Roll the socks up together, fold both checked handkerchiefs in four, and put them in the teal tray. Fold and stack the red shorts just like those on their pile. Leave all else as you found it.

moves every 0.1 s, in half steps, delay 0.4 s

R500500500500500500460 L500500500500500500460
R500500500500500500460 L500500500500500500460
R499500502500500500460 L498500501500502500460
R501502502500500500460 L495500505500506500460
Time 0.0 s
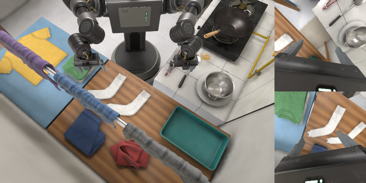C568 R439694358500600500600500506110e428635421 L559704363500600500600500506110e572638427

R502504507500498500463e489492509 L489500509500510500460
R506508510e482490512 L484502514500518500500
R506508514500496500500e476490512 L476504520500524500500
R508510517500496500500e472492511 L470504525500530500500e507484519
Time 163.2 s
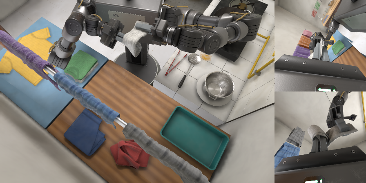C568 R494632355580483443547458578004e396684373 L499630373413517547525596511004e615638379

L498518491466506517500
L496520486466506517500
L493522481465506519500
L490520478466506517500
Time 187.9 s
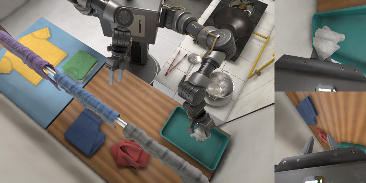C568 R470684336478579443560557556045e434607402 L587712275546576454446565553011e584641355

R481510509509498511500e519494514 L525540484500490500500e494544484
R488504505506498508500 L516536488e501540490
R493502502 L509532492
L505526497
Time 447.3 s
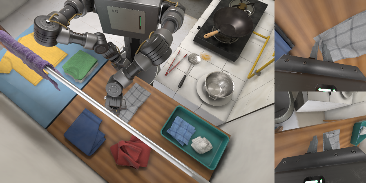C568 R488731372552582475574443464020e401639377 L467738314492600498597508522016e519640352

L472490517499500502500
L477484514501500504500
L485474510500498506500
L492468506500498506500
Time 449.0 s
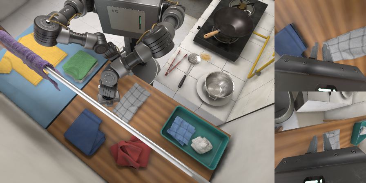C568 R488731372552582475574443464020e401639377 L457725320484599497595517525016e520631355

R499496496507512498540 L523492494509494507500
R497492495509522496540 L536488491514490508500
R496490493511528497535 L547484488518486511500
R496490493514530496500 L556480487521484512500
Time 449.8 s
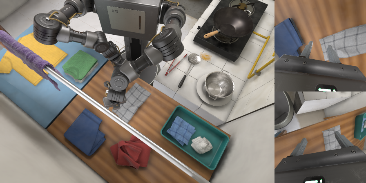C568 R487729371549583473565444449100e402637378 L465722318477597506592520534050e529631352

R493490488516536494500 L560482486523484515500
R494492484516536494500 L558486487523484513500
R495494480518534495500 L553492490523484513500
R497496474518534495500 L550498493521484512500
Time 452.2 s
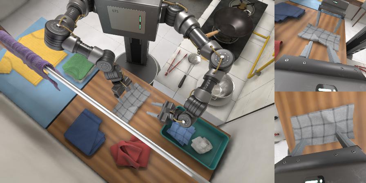C568 R485734335530593477440499420100e412644373 L516722315421548538544501590050e597665352

R503514497 L498500501
R502508499
L498500501
hold
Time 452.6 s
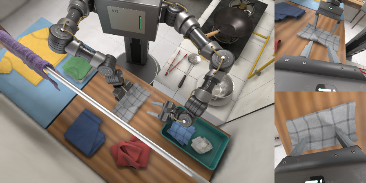C568 R486739333530593477438501422100e414647372 L516722316420547538543500590050e597666353

hold
hold
hold
R500502500
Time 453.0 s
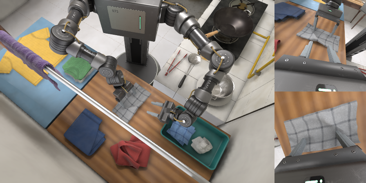C568 R486740333530593477438501422100e415648372 L516722316420547538543500590050e597666352

R502506501
R502506499
R502506499
R501506498
R501506498
R500506500
hold
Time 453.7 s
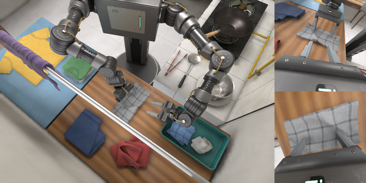C568 R487741333530593477438501422100e415648372 L516722316420547538543500590050e597666352

hold
R500506500500500500490
R500506500500500500490
R500506500502500501490
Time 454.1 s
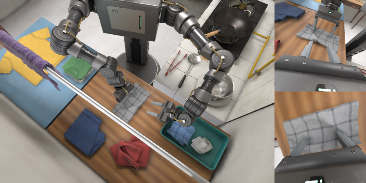C568 R487741333530593477438500422100e415649371 L516722316420547538543500590050e597666352

R500506500502500501490
R500506500500500500490
R500506500500500500490
R500508500500500500490
R500508500502500501490
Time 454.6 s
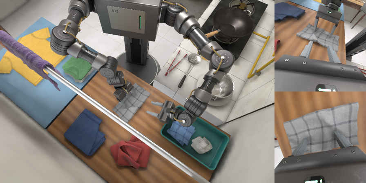C568 R487741333530593477438500422090e415649372 L516722316420547538543500590050e597666352

R500506500502500501490
R500508500502500501490
R500508500500500500490
R499508502500500500490
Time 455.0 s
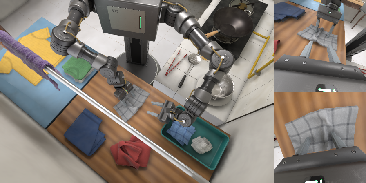C568 R487741333530593477438500422071e416649371 L516722316420547538543500590050e597666352

R499506502500500500490
R498508501502500501490
R498508499502500501490
R498508499502500501490
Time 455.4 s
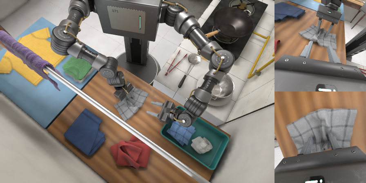C568 R487741332530593477438500422044e416649371 L516722316420547538543500590050e597666352

R500508500500500500490
R499508502500500500490
R499508502500500500490
R499508502502500501494
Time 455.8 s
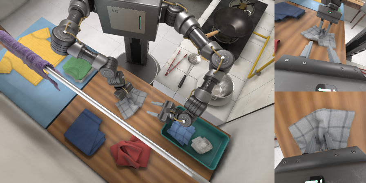C568 R487741333530593477438500422031e416649371 L516722316420547538543500590050e597666352

R499508502502500501494
hold
hold
hold
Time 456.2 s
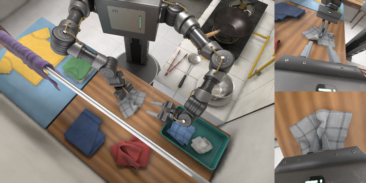C568 R487741332530592476437500422008e415649371 L516722316420547538543500590050e597666352

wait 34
R500504500
hold
R499502502
R499496502
R499486502
R500480500500498500500
R500476500
R500476500
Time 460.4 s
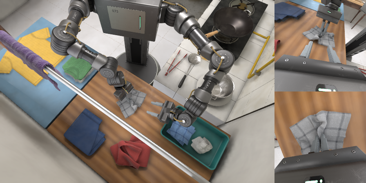C568 R487741333529593477437501422007e416649372 L516722316420547538543500590050e597666352

R500478500499500502500
R500484500
R500490500
R500494500
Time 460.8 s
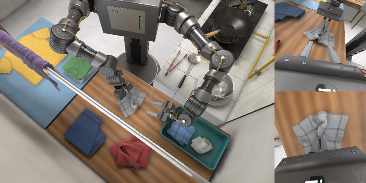C568 R487737333530593477438500421007e415646372 L516722316420547538543500590050e597666353

hold
hold
hold
hold
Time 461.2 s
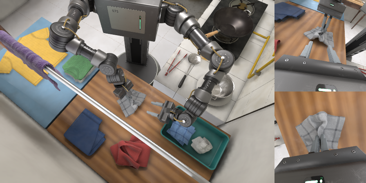C568 R487734333529593477438500421007e416644373 L516722316420547538543500590050e597666353

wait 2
R498498499
R500496500499500498500
R500492500
R499488502497500495500
R499484502494500492500
R499480502492500491500
R500476500493500490500
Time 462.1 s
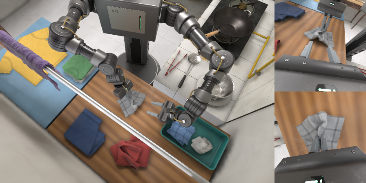C568 R487734332530593477438500422007e415644373 L516722316420547538543500590050e597666352

R500474500493500490500
R500476500493500490500
R500478500494500492500
R500480500494500492500
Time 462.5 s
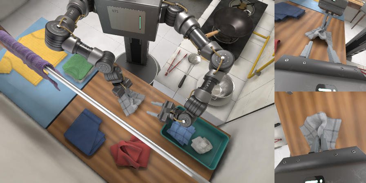C568 R487731333534590473438500422007e411643374 L516722316420547538543500590050e597666352

R500484500496500493500
R500490500497500495500
R500496500499500498500
hold
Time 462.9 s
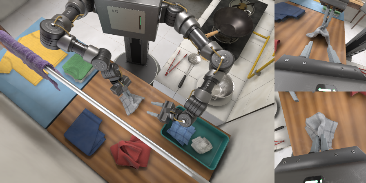C568 R487725333540586468438500422007e405642375 L516722316420547538543500590050e597666352

hold
L499500502
L499502504500502500500
L495508509501506502500
L492512514501510502500
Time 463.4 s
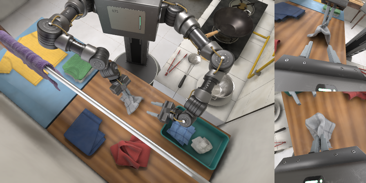C568 R487724332542585467438500422007e404642375 L516722316420547538543500590050e597666352

L488518520503514505500
L485520523503518505500
L485524525503518505500
L484524527503516505500
L482520526503512503500
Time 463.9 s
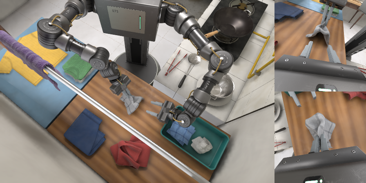C568 R487724332542585467438500422007e404642375 L515724318422545542547500588050e595667351

L479518523501508502500
L475516522
L473514521500502500500
L476510518
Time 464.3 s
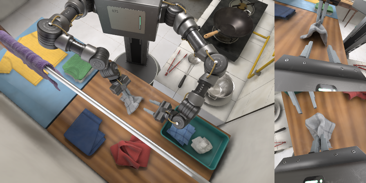C568 R487724332542585467438500422007e404642375 L512728322425542551556500583050e591669349

L481508515
L489506509
L495504505
hold
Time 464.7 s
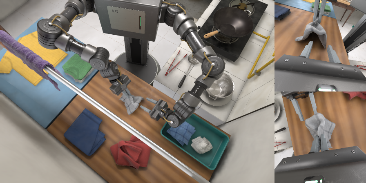C568 R487724332542585467438500422007e404642375 L507731327427541554560500580050e589672348

hold
hold
L498500501
L495500503
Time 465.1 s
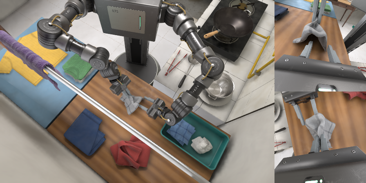C568 R487724332542585467438500422007e404642375 L505733328427541554559500580050e589673348

L490500507
L487502511
L482502513
L479504515
L479504515
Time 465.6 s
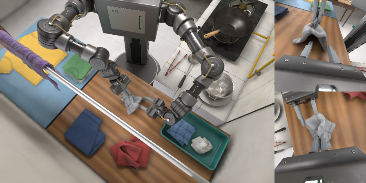C568 R487724332542585467438500422007e404642375 L504733329427541554560500580050e589673348

L479504515
L479502517
L479500517
L479500517
